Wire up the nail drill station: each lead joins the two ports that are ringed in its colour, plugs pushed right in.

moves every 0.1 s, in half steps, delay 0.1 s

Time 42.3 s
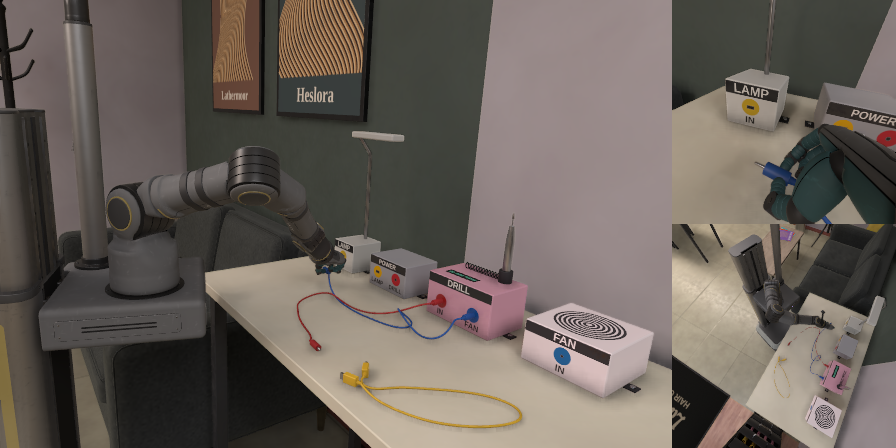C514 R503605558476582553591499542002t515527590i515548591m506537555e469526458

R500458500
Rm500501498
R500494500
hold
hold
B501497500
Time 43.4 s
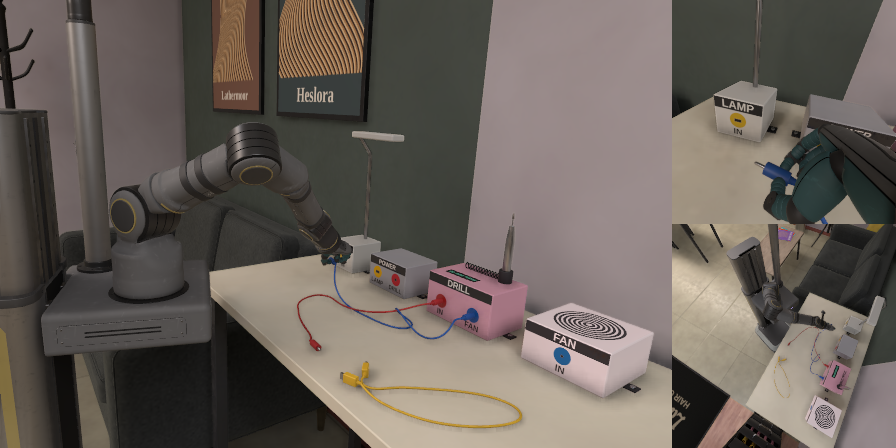C514 R510600549476582553591499542003t515527590i515548591m506538553e476520448

B528441499
B529439499
B528441500
B526446500
B522454500
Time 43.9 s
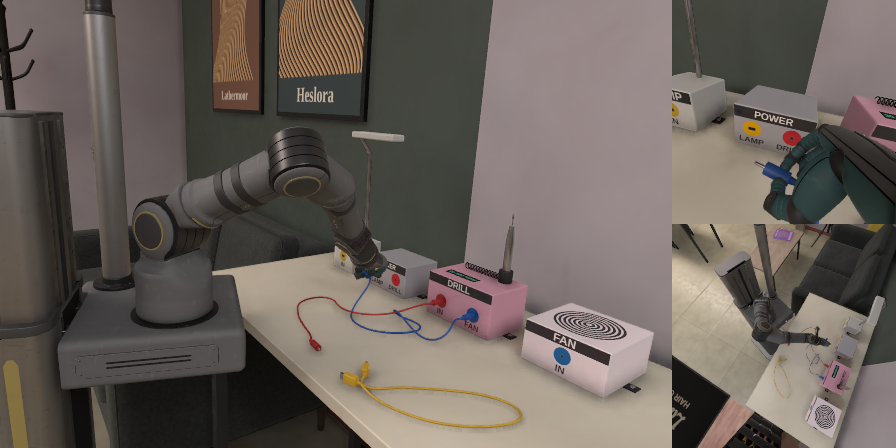C514 R532600524476581553591499542003t515527590i515548591m506538553e497520424

B517464500
B511477500
B504490500
hold
hold
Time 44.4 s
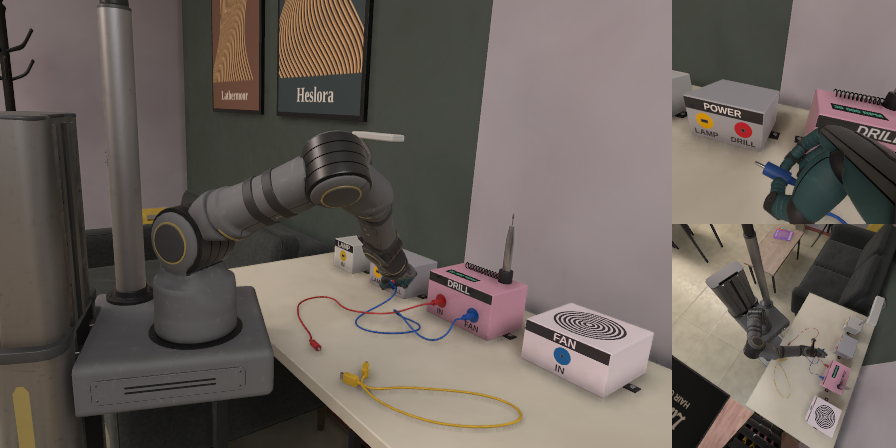C514 R542600513476581553591499542003t515527590i515548591m506538553e505520415

hold
hold
R502492496500506500500
R504482492500514500500
R511470478500526500500
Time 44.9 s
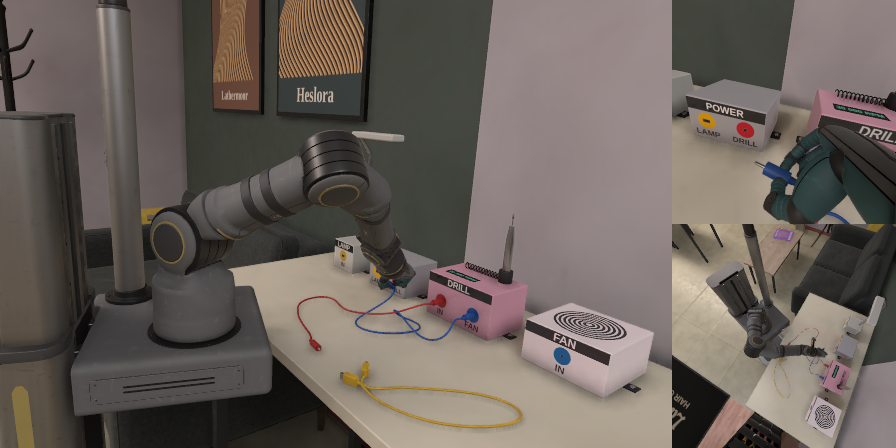C514 R541599514477582553591499541003t515527590i515548591m506538553e504520415

R518464462498536501500
R531464442498544501500
R540466425498546501500e467478462
R552474408498548501500e466482458
R561480397497546500500e465484459
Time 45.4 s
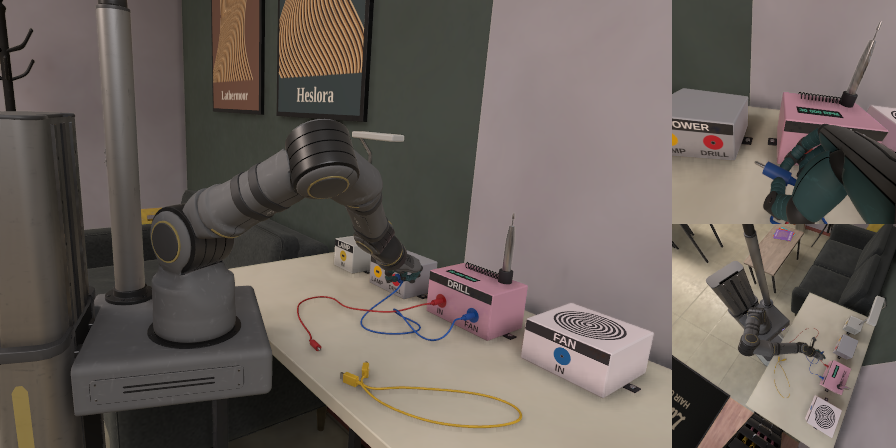C514 R547592504492582557599500514003t515527590i515548591m506538553e499515408

R568490390497544500500
R571494387497542500500
R573500386500540500500
R574504385500540500500e483504472
R575510386498540501500e490512475
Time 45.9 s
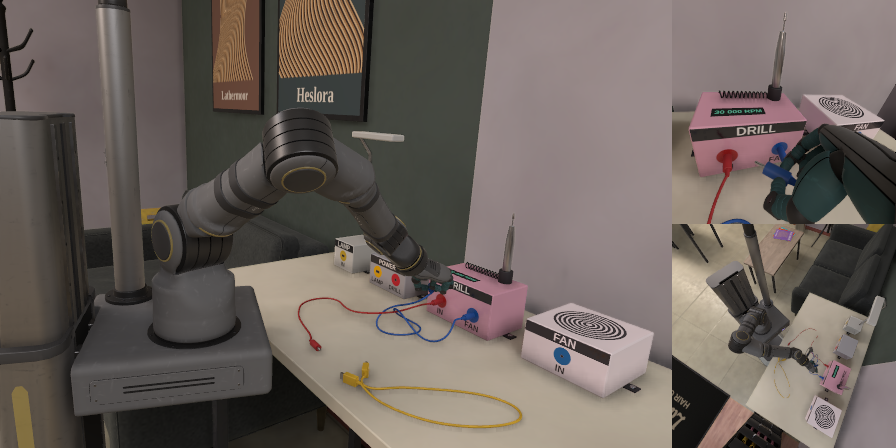C514 R562591481509582556599500483003t515527590i515548591m506538553e493513401

R577512388497538500500
R576516391497538500500
R579520394497540500500
R581524397497542500500e519528495
R582528401498544501500e527536499
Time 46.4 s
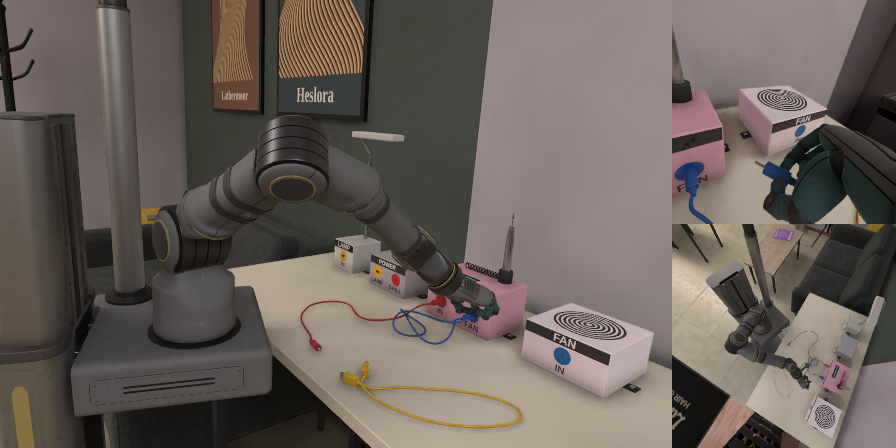C514 R579594458524583550590500456003t515527590i515548591m506538553e493517398

R581532412498546501500e534544504
R578534425497546500500
R572538445497548500500
R563538463497546500500
R548532483499538498500
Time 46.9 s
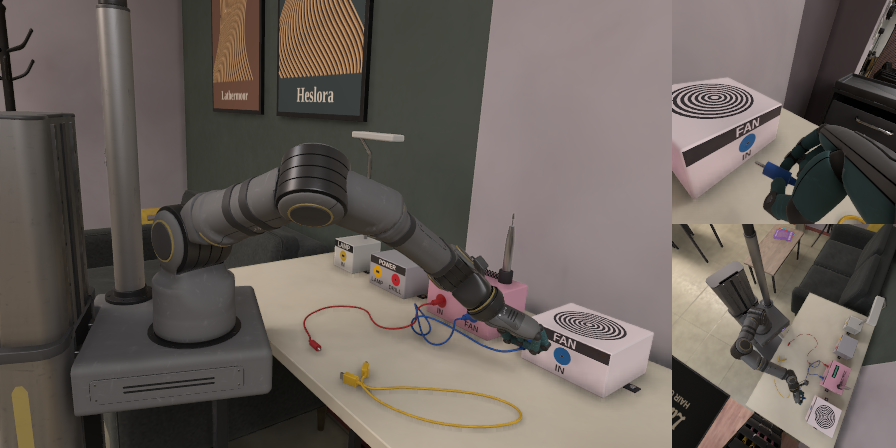C514 R596601441538584539571500430003t515527590i515548591m506538553e502527402

R532524495499528498500
R517512502499516498500
hold
hold
R500500500
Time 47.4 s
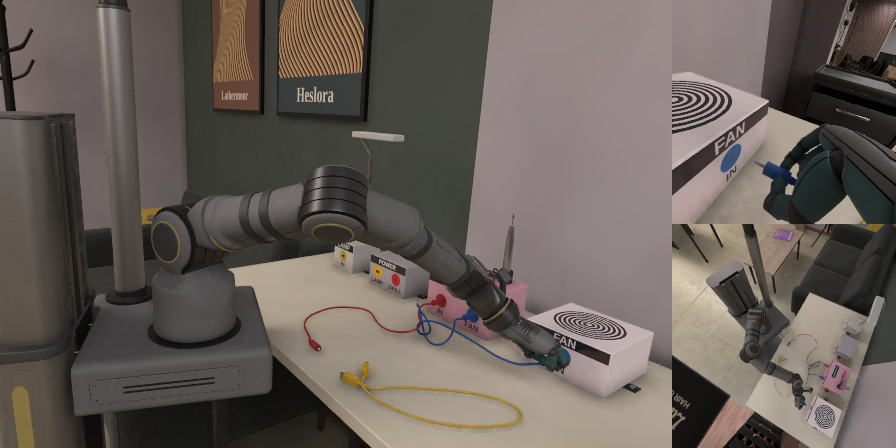C514 R602605440544584531559499419003t515527590i515548591m506538553e506531406

hold
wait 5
R505504506500502503500
R512508511498504507500t500507497
R519510518496506508500
R523508520496504508500
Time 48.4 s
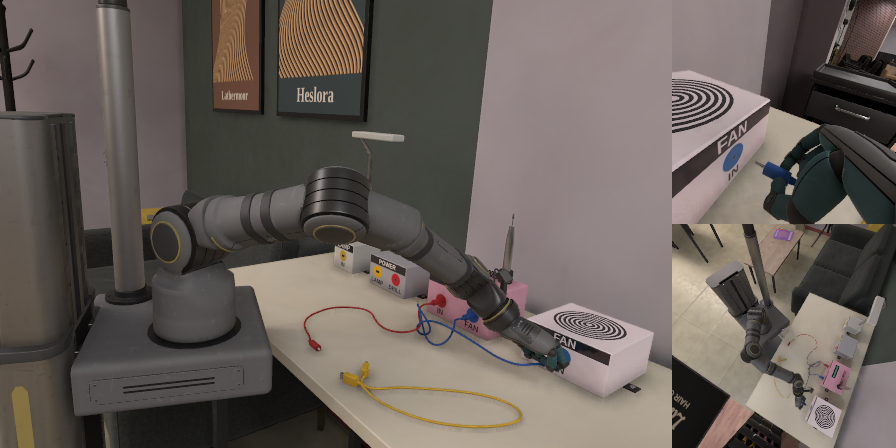C514 R603606441543585530558500418003t514527590i515548591m506538553e508532409

R522506518
R518502513
R513500510
R512498508
R509500508
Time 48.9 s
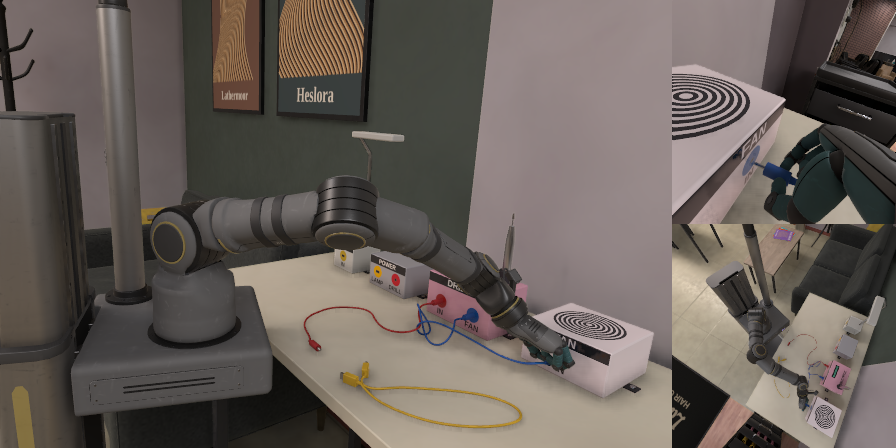C514 R607607444541587529557500418003t514528590i515548591m506538553e510535413

R508498507
R505500506500500500500
R505500506
hold
hold
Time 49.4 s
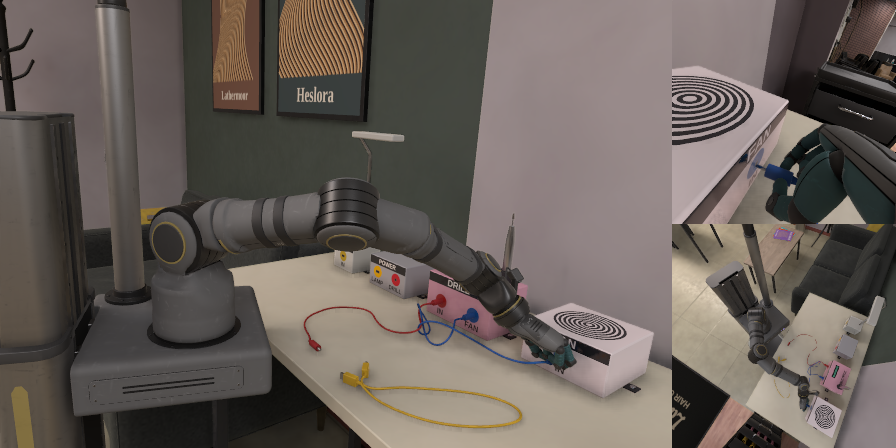C514 R607607444541587528556500417003t513528589i515548591m506538553e510536414

R498500501
R489500496
R477496487
R469494481
R470490478e482480471
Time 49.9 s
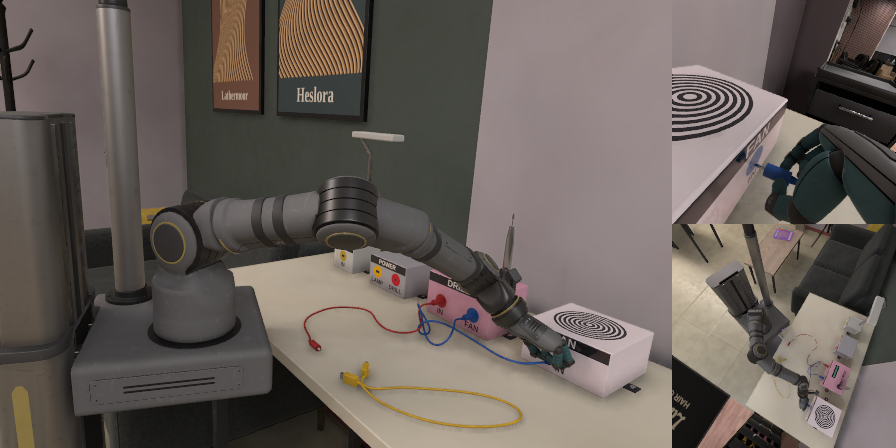C514 R605607443541587528556500417003t514528590i515548591m506538553e509533411

R476488483e486486476
R487490490
R493494495
R498498497498500501500
hold
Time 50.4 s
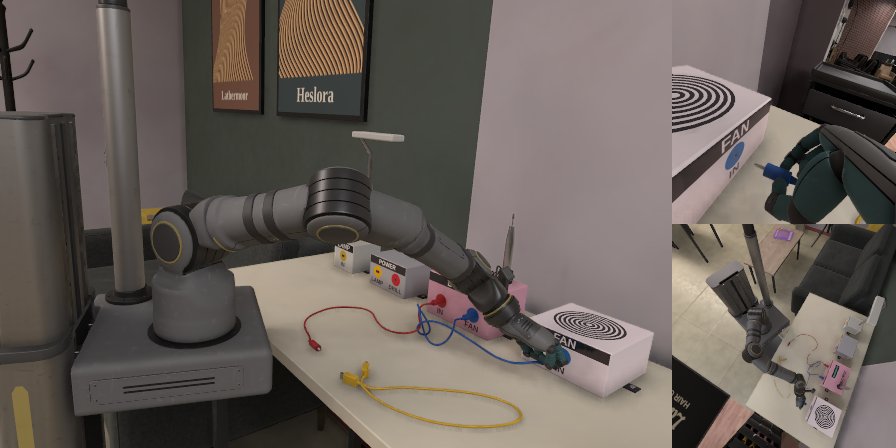C514 R602605441541587528556500417003t514528590i515548591m506538553e507531408

hold
hold
R508504504503500495500
R513508507507500489500
R520510512510500487500
R522508515510500487500
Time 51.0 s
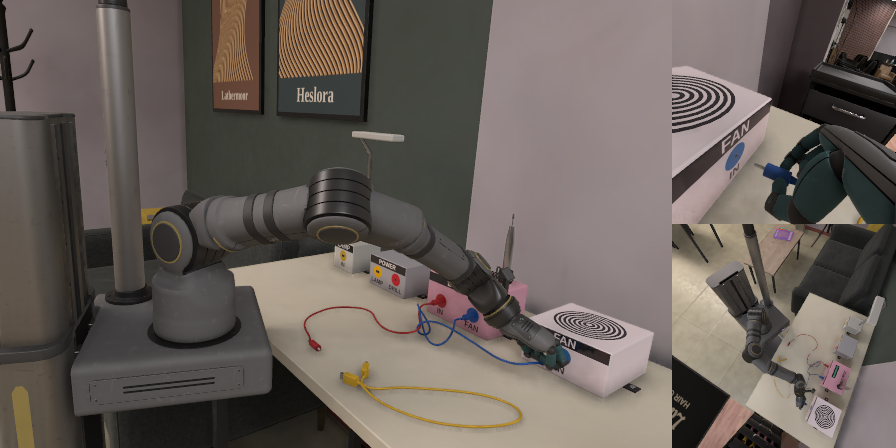C514 R603606441544585530556500417003t514528590i515548591m506538553e508533408

R521504514507500489500
R520502512
R514500512
R513500510
R509498508
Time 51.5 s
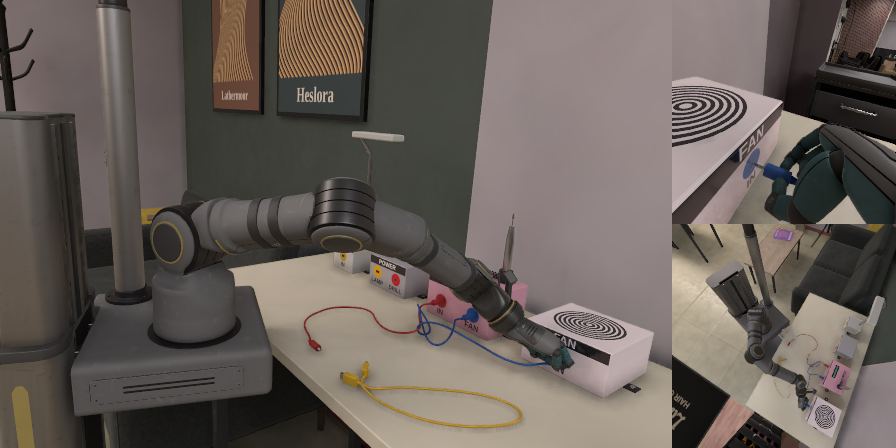C514 R607607444548581533556500417003t514528590i515548591m506538553e509535410

R508498507
hold
hold
hold
R505500506t502509497i502490495
R509500511t503516492i503485490m500500501
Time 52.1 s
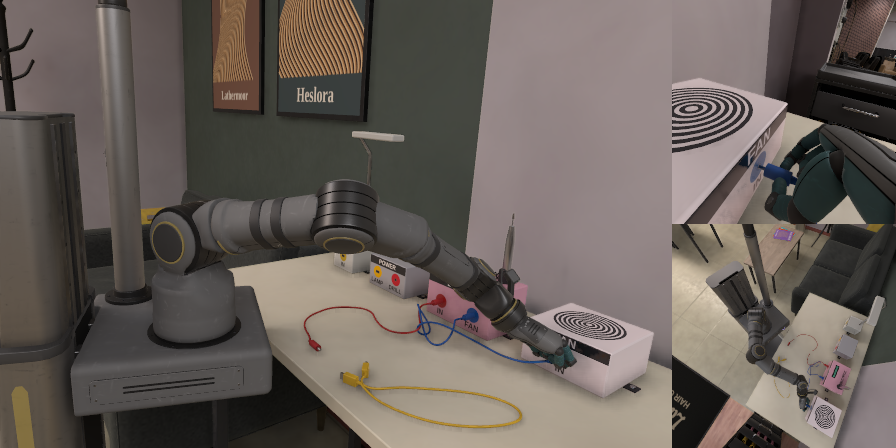C514 R608606445548581533556500417003t514528590i515548591m506538553e510536411

R511500514t504521488i505481486
R511500514i505480485
R511500517
R513500520m500500499
R513498520i505479484
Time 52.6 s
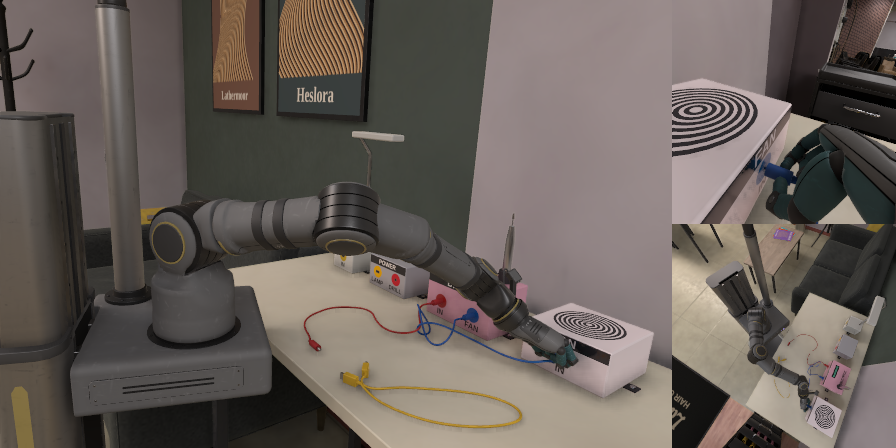C514 R610607446549581533556500417002t513529590i515549592m506538553e511537414

R513498520
R513498520
hold
hold
hold
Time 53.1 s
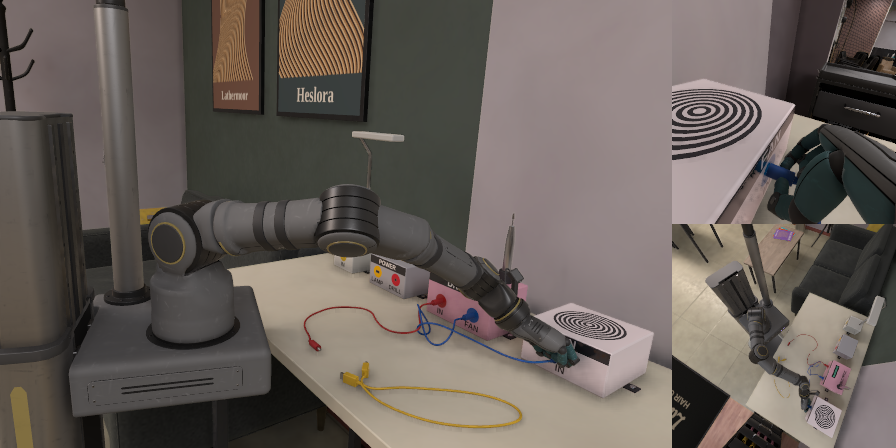C514 R610607447549581532555500417001t512529589i515549592m506538552e511538414

R505498509t503511495i502488494
R500500500t501500500i500499500
R499500498t500499500i499500500
Rt500498500i497501499
Rt500498500i499501499
R499498498t500497500i499502499
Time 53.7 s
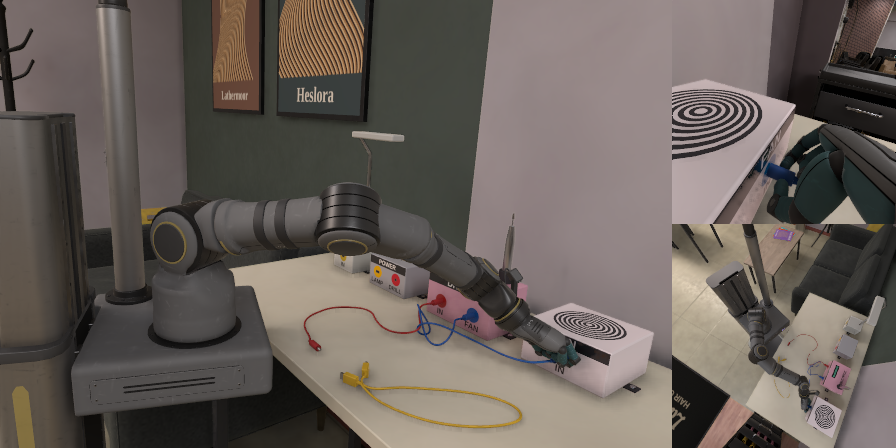C514 R610607447548581533556500417005t512527589i515551592m506538552e511537414

R496492498t501492502i499507499m500499504
R492482493t502494501i499508499m500498506
R487466490t502497501i499505500m500499507
R479452483i500501500m500500505
R470440478m500500504e471452467
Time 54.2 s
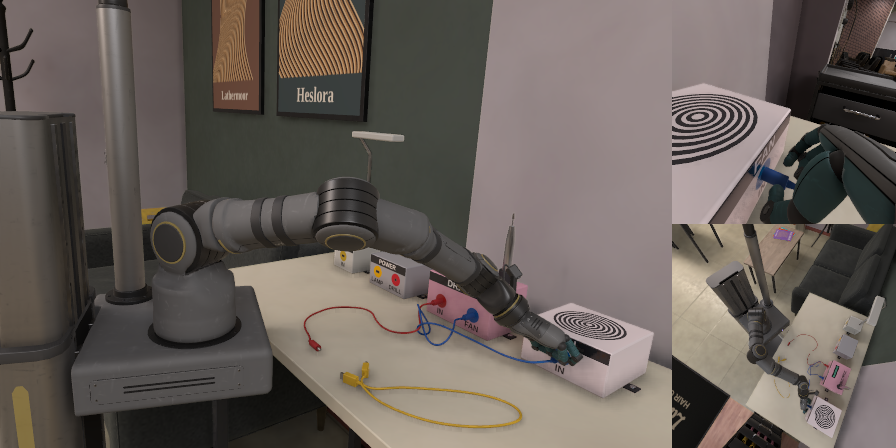C514 R609602445548581533556500417014t513521591i514558591m506536559e509533411

R459432471i500499500e460444460
R449422464e449434456
R444416462e442428459
R451424467t501500500
R463442476
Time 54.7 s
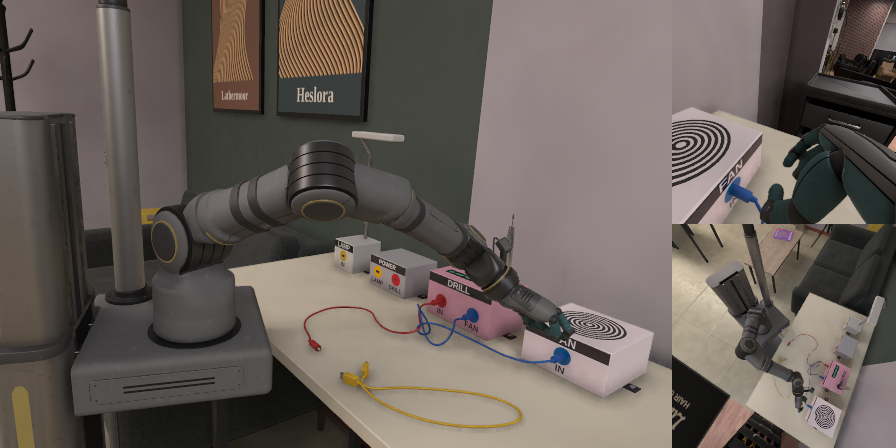C514 R599586438549581533556500417013t514521591i514557591m506536562e499520403

R480466488
R492484493
hold
hold
hold
hold
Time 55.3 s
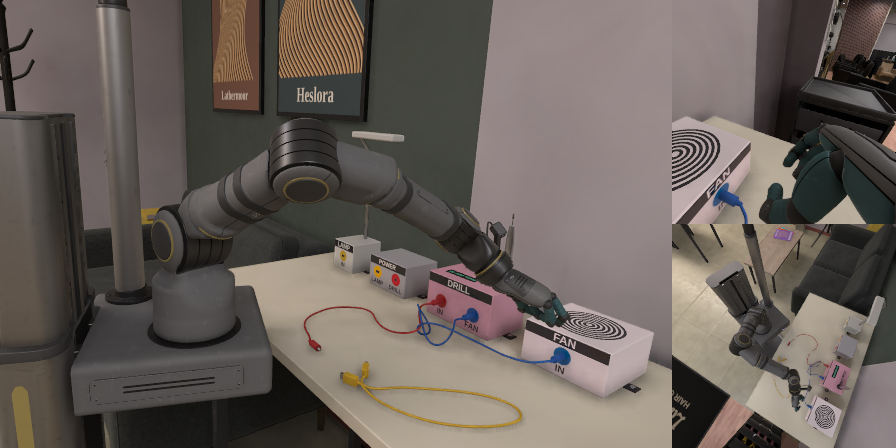C514 R596582436548581533556500417013t514521591i514558591m506536562e496516402

Rt500500501i500501502m500500501
Rt500495507i499507509m499501510
Rt500483513i501519513m498510528
Rt501475512i502525511m498535540
Rt499474506i503521504m499547533
Rt498483501i504511500m500540516
Rt498491499i503505499m500525503
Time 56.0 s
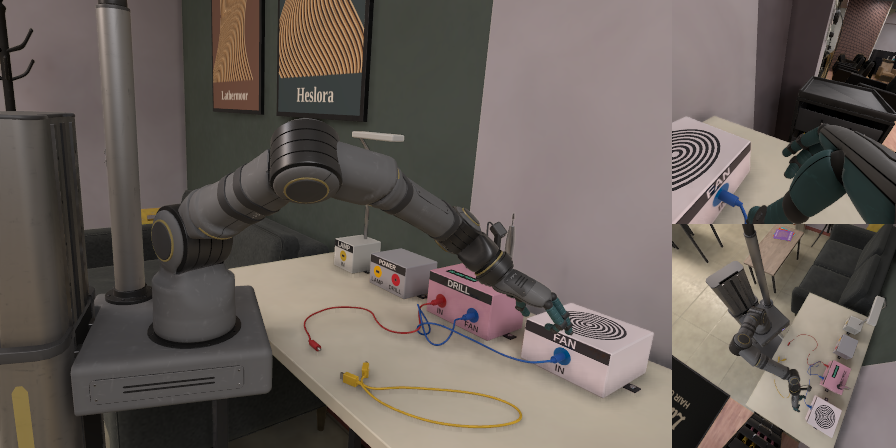C514 R596582436548581533556500417071t514495604i516586605m503572605e496516402

Rm500512499
Ri500503499
hold
B497507500
B493520500
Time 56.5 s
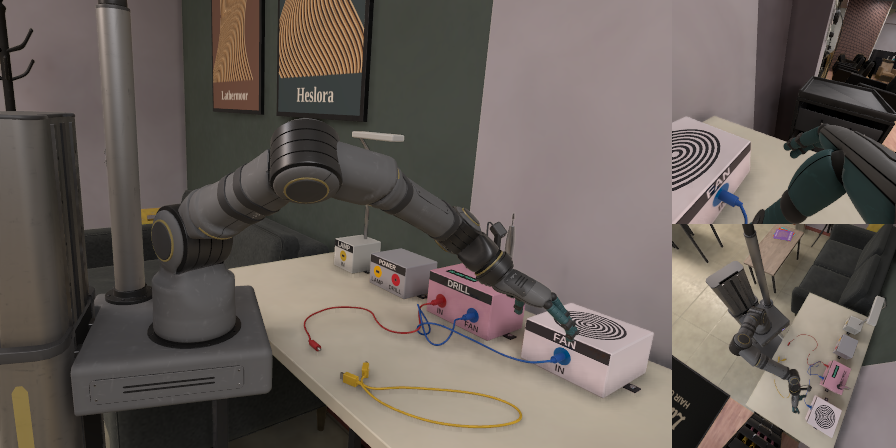C514 R596582436548581533556500417081t513490603i518589604m503589605e495516402

B488536500
B484548500
B481555500
B480557500
B481553500
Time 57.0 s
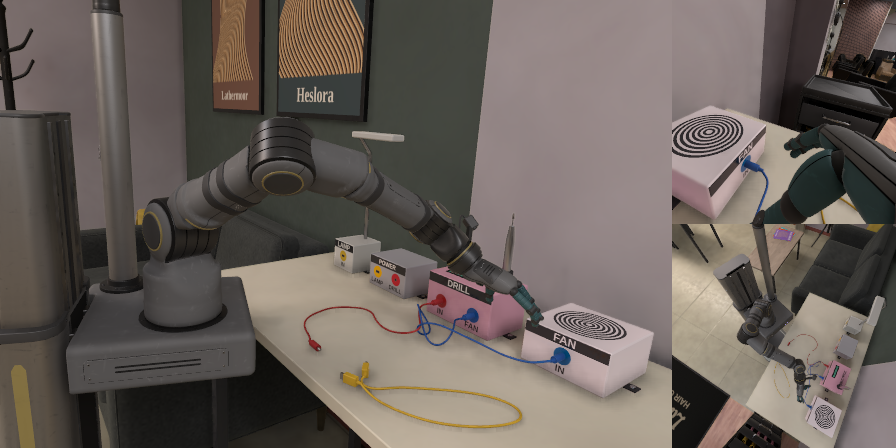C514 R584582454548581533556500417081t513489603i518589604m503590605e482516422

B485544500
B490530500
B495514500
hold
hold
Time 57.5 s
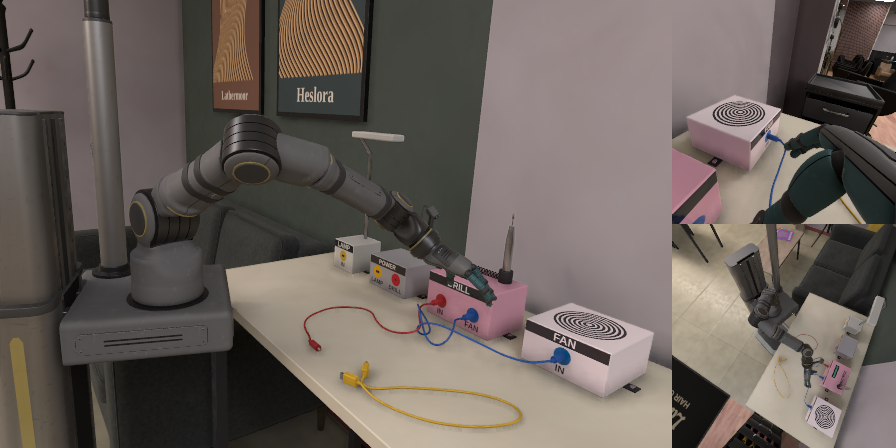C514 R574582469549581533556500417081t513489603i518589604m503590605e474516434

hold
hold
hold
hold
R491488492498494501500t500507501i500498501m500498500
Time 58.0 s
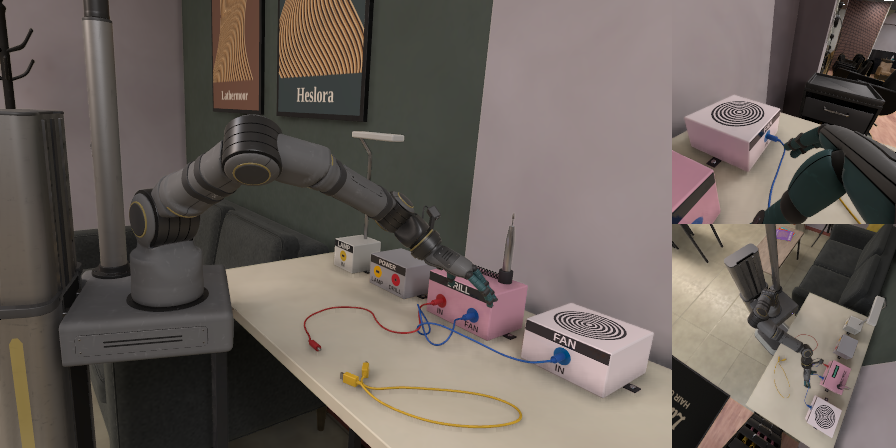C514 R574582468548581533556500417081t513489603i518589604m503590605e474516434

R476474483498486501500t500512501i500492501m500492500
R451460465497474502500t500516501i500488501m500488500
R428456448495464504500t500513500i500488500m500488500
R408466433494458502500t500512500i500489500m500488500e384446454
R395484425494458502500t500513500i500488500m500488500e375454459
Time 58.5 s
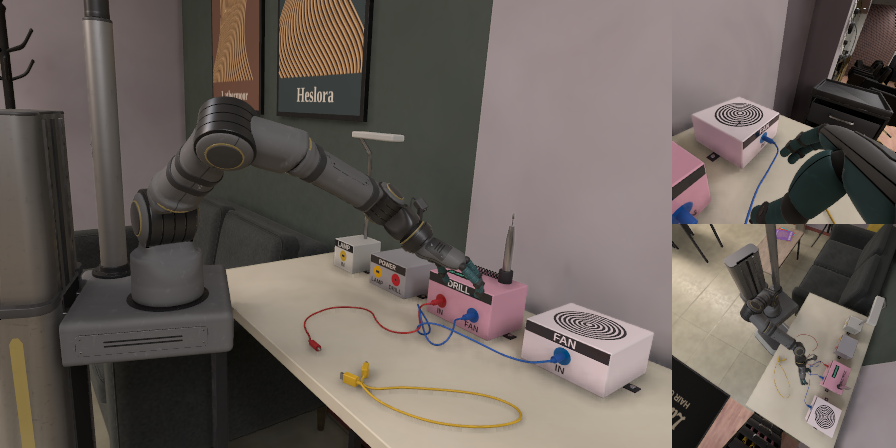C514 R564575461541583539570499429055t513507604i517575605m504575605e460508428

R391506424495460504500t500515500i500488500m500488500e380466465
R389524422494462505500t500511500i500488500m500488500e390472480
R391538424494462505500t500503500i500490500m500489500e404482485
R393550424494462505500t500502500i500495500m500495500e405516461
R399562427495462504500t500499500i500499500m500500499e399572422
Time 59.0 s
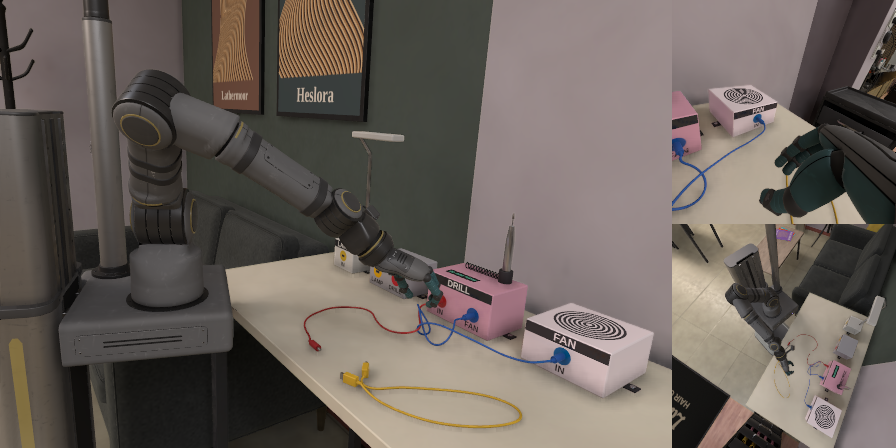C514 R540580445527586544587498451026t513520605i517558605m504559605e437503422

R406572434495460504500t500508498i500495499m500498499e390630394
R418580442495456504500t500501500i500498500m500498500e398664397
R431584455494456505500t500506499i500495499m500498500e418668422
R454574471494460502500t501513496i500491497m500495499e447636453
R472558484494470502500t500498500i500501500m500499500e474598474
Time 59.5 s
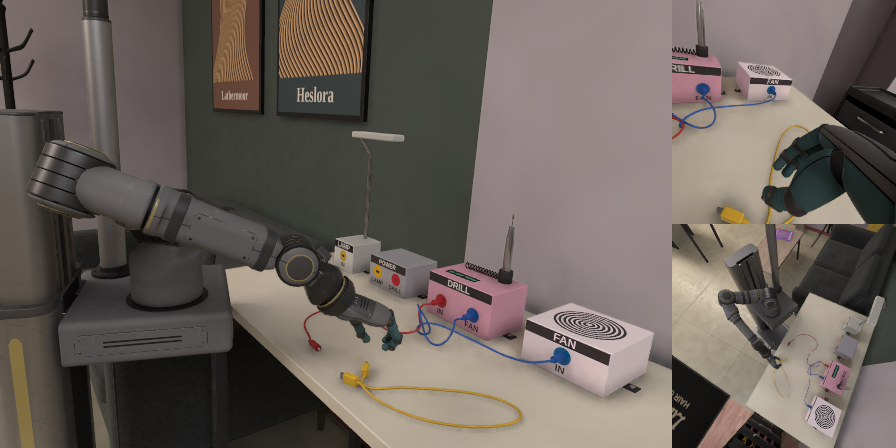C514 R523596433512587547597499477015t513527603i517553604m504557605e418532403

R489534493496482501500m500500501e491552489
Re499522496
hold
hold
hold
hold
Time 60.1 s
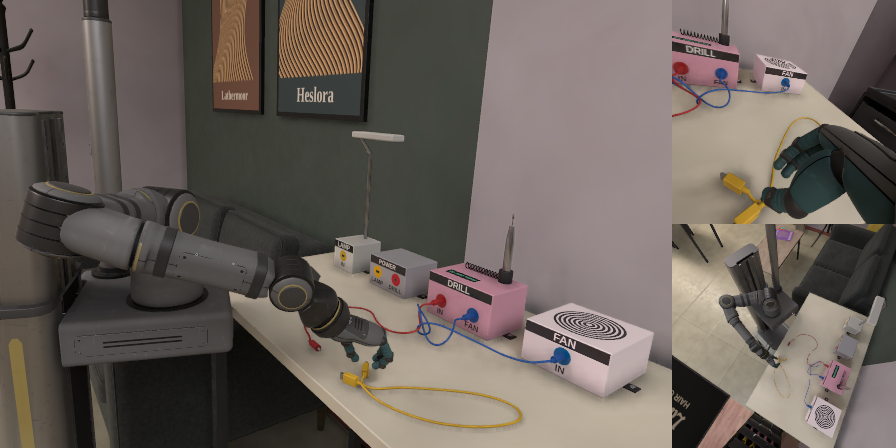C514 R522600432508588546599499485022t513522604i517556605m504557605e417538402

hold
hold
R503500500
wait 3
R502504512
R504510525
R506518543501500502500
R510526554
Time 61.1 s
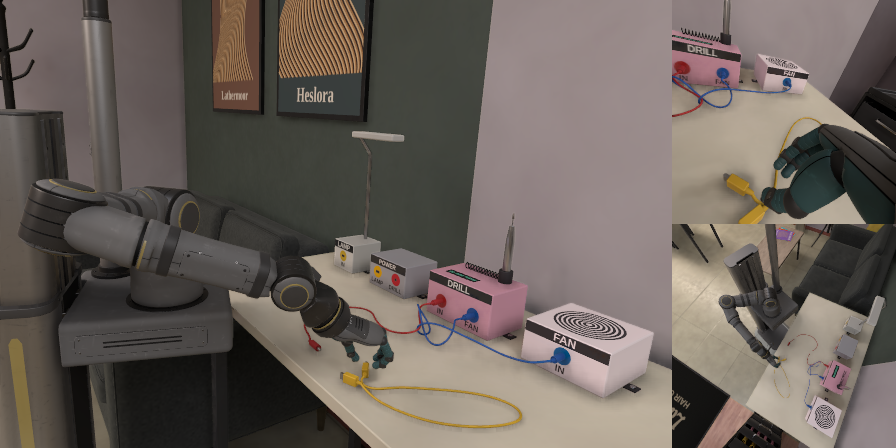C514 R522602435508588546599499485022t513522604i517556605m504557605e419537402

R510532554
R508538545501500502500e548464505
R504538527
R501534514
R501526504
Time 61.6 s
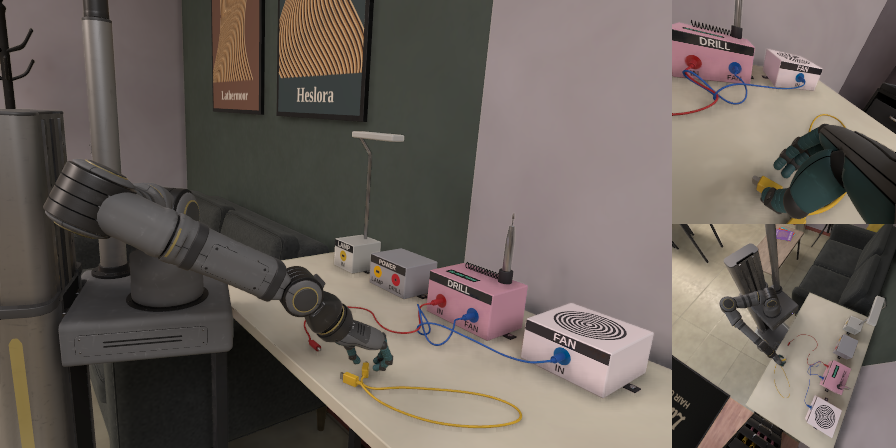C514 R523609443507588547599500485022t513522604i517556605m504557605e428531403

R500518500
hold
hold
R503502500
Rt500502501i500498501m500497500
Rt500504501i500496501m500495500
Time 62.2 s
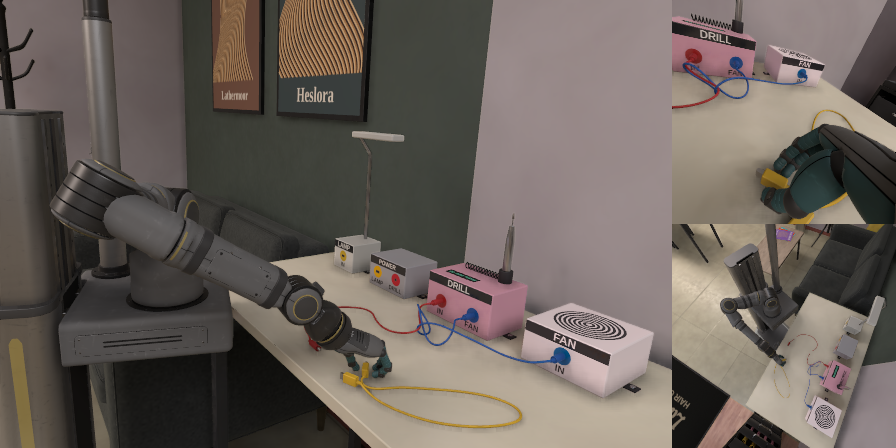C514 R523611443507588547599500485022t513522604i517556605m504556605e429531403

Ri500495500m500495500
Rt500506500i500493499m500495500
Rt500506500i500493500m500495500
Rt500506500i500494500m500495500
Rt500501500i500499500m500495500
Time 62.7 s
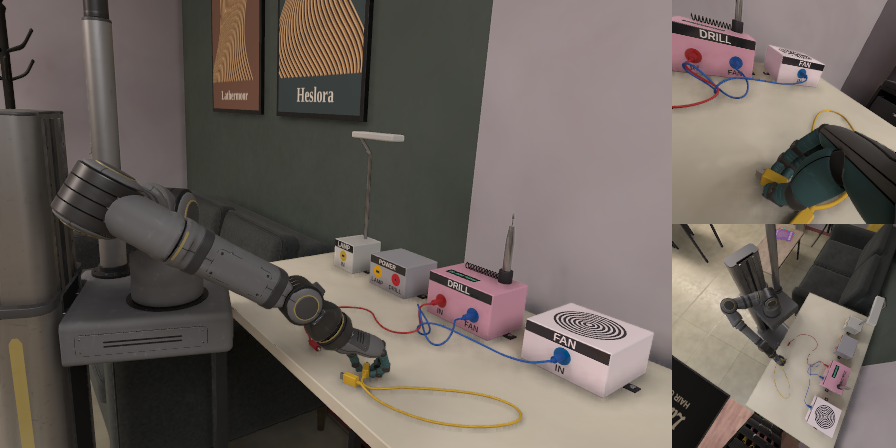C514 R523611443507588547599500485009t513528605i517549606m504550605e429531403

Rt500506498i500496498m500499499
Rt501511496i500493497m500499499
Rt501517494i500490496m500498498
R500498500m500497498
R500488500t501511497i499493498m500498499
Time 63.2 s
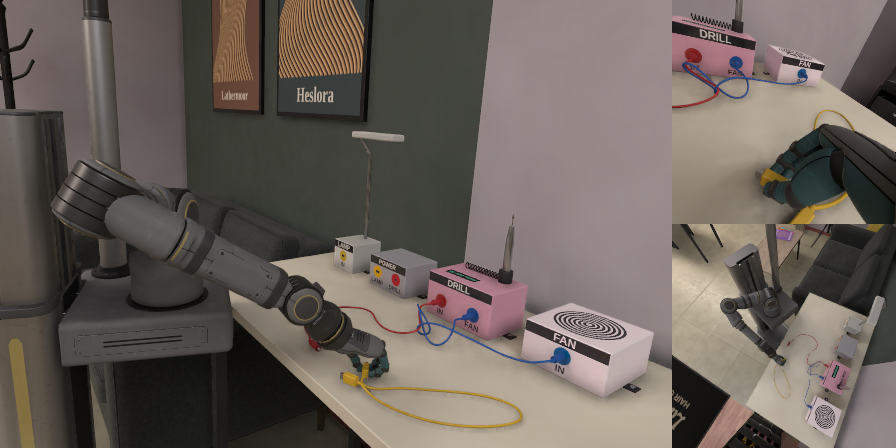C514 R523611443507588547599500485007t513529605i518548605m504549605e429531403

R500476500t501510497m500497499
R501464502
R501458502
R501456502
R501462502
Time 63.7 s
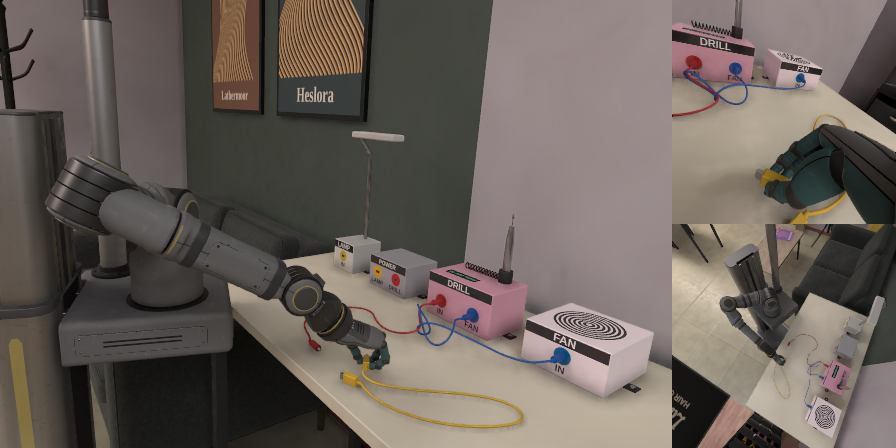C514 R523606443507588547599500485007t513529605i518548606m504549605e426530403

R501474502
hold
hold
hold
R501494502504504505500
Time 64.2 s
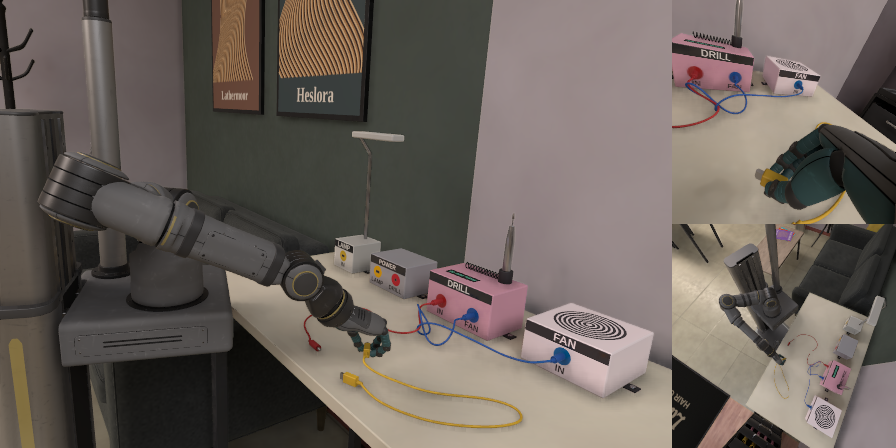C514 R523601443507588547599500485007t513529605i518548606m504549605e425529404

R501486507509506511500
R498476520515512522500
R494468538521514529500
R490466562523518535500
R486468582526518538500
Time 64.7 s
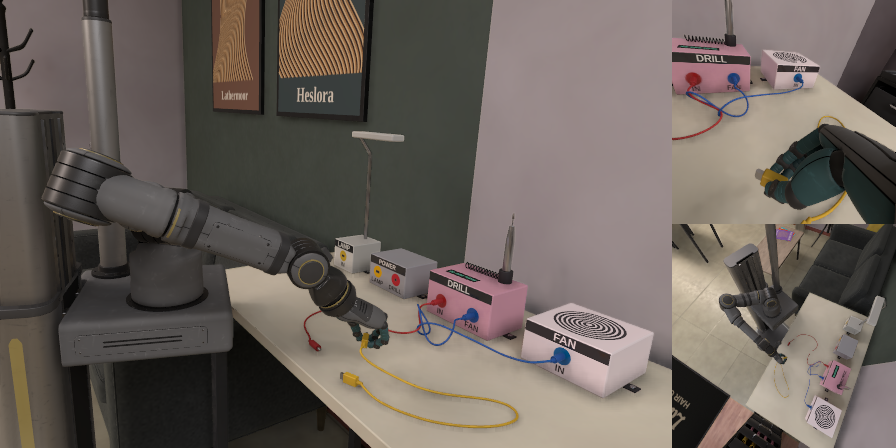C514 R522597449498583556596517478007t513529605i518548606m504549605e427527405

R481472605526520538500
R478478620524518537500t502511496i499491496
R475484632523518535500t502513496m500496498e559448535
R474488638522516534500t502514495i500490496m500495498e565450540
R476492640523516533500e571454544
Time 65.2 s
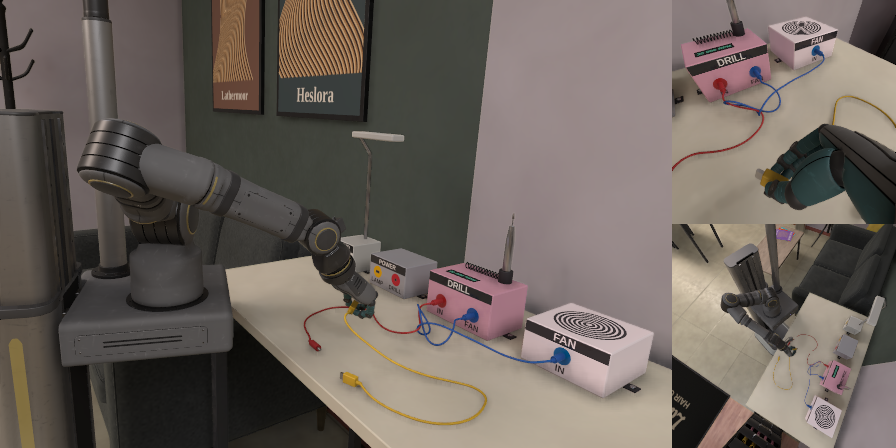C514 R517592473486570570584545471007t513529605i517548605m504549605e438516411

R476496640522516531500e573460547
R476498640521516529500
R476500640520514528500
R476502640520514528500
R476506640520514528500
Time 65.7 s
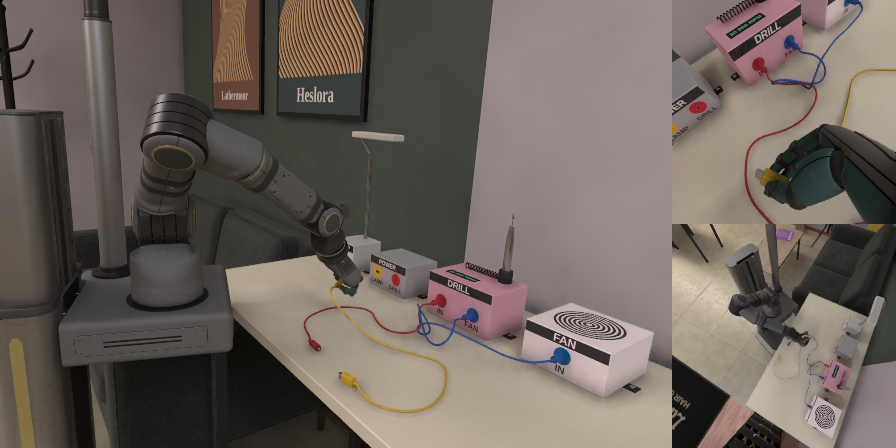C514 R511591503481555581569566471007t513529605i519548605m504549605e454509422

R476508640520514528500e580482582
R477508641520514528500e578486589
R479510640520514528500e575494594
R481512640518516529500e573506595
R481516640518516529500
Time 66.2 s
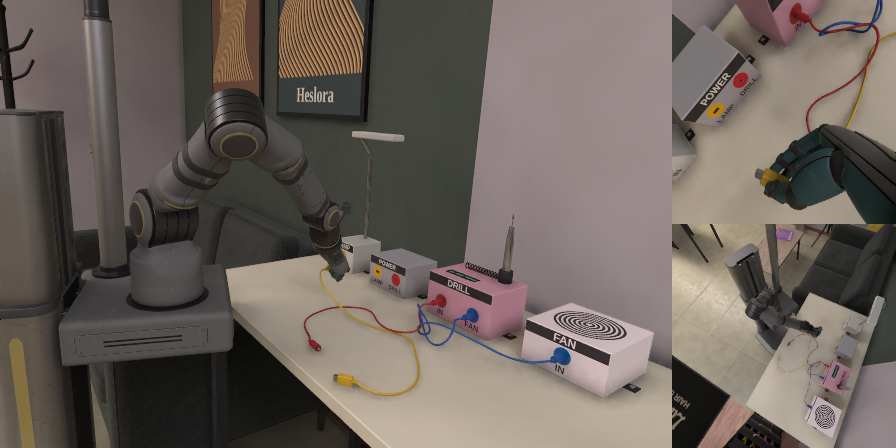C514 R506592533480539590551583476007t513529605i519548605m504549605e470507440

R483518642519516531500
R484520641522516531500
R487524638523518533500
R491528630525518534500t503514495i498490496
R496530621524520537500
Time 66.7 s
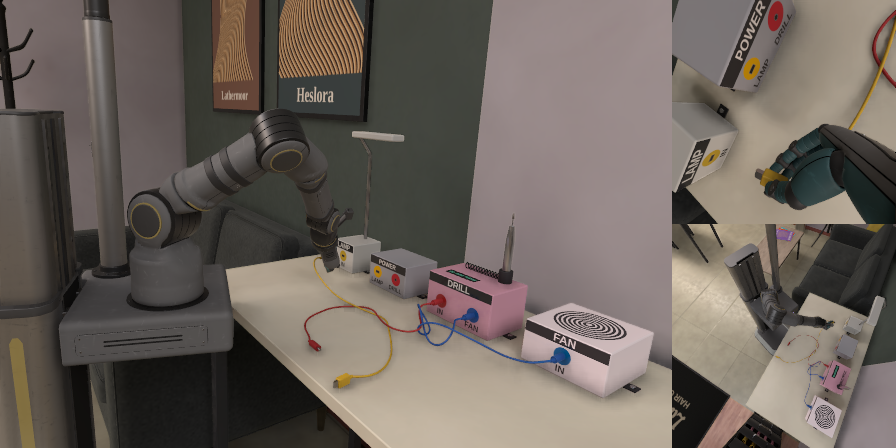C514 R503596563484520597527595484007t513529605i518548605m504549605e484517459

R504532602526520538500
R509532582524520537500
R514528556521516529500
R512520534516512520500
R510512515510506513500
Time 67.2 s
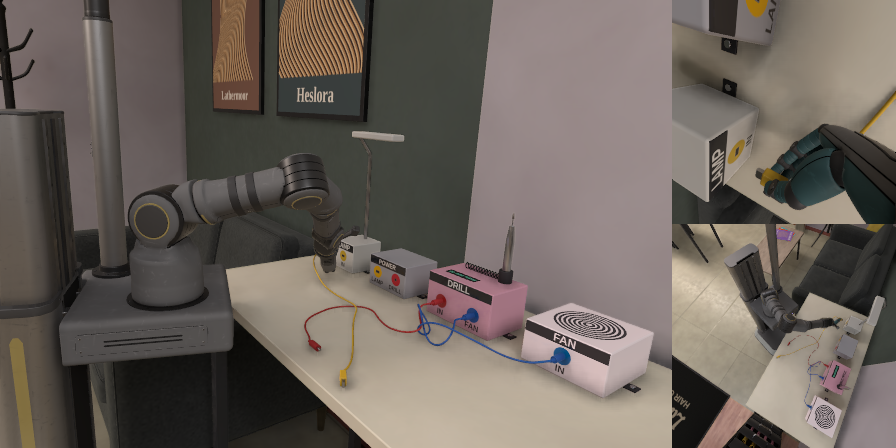C514 R504602579493502600502600498007t514529605i517548605m504548605e492535466

Rt502510497i500493498m500498499
R503500500
Rt501510497i500492497
hold
hold
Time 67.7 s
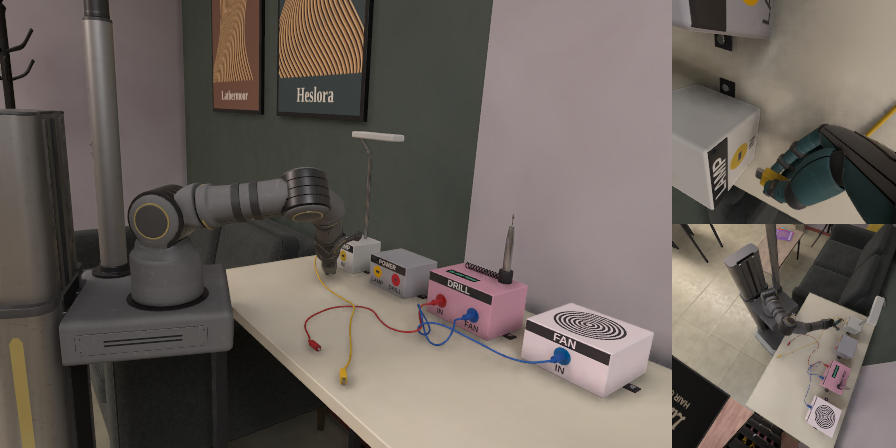C514 R505603580494500600499600500007t514529605i517548606m504549605e492538466

hold
hold
R500498497
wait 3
R505504503502500499500
R513510507502498499500
R523514513503496498500
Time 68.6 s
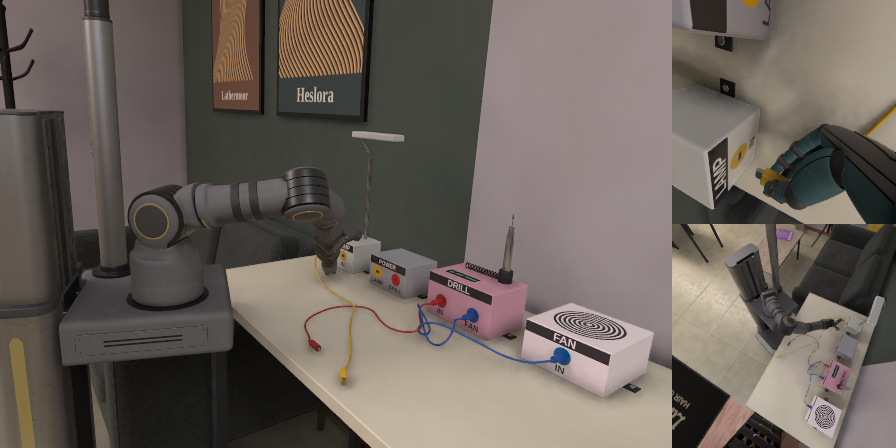C514 R505603580494500600500600500007t513529605i518548606m504549605e492539466

R528512516503496498500
R525506516
R521502514502498499500
R516498510
R515498509
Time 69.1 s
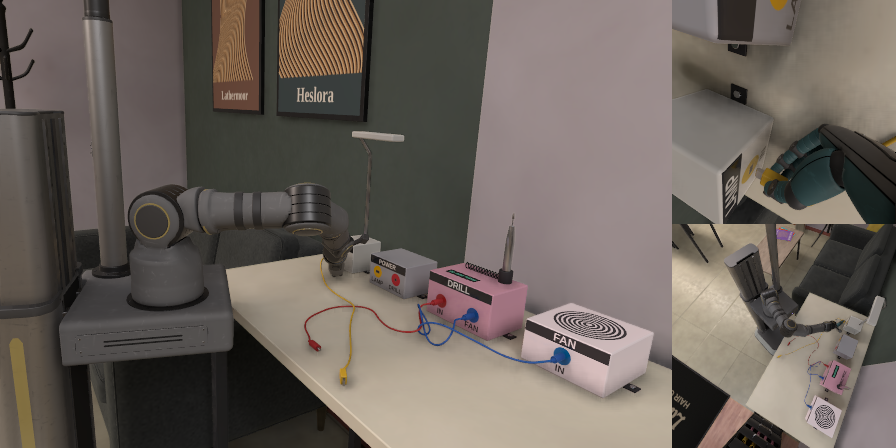C514 R510605584492498600501600502007t513529605i518548606m504549605e493547467

R512496506
R509496505
Rt501511497i500491497m500497499
Rt501513496
Rt501514495i499489496m500496498
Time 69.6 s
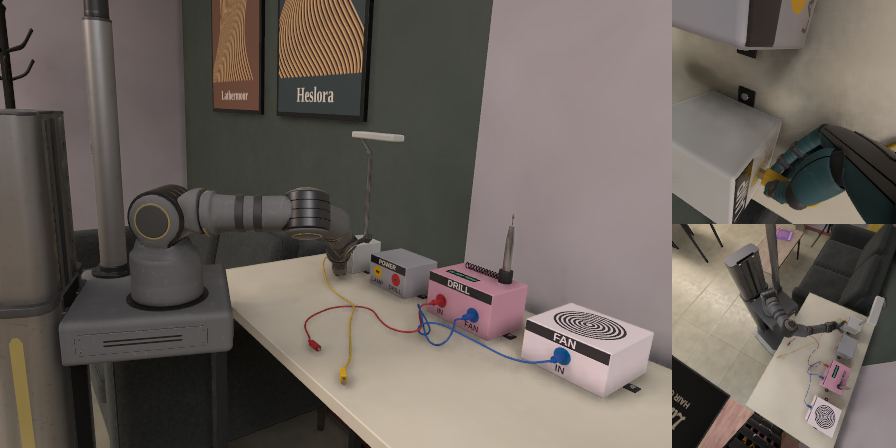C514 R511605585492498600501600502007t513529605i518548606m503549605e493548468

Rt502514495
hold
hold
R508496504t503523490i500483493m501493497
R512494506t505534481i499476487m501489494
